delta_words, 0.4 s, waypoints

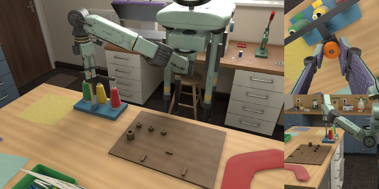R -258 449 917, 0 100 -1, 56 -1 -83, 27. Base. Camera 1576, -2 53 85, 100 3 0

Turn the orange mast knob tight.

R left 1 away 1 cw 23 close 27 B500500500
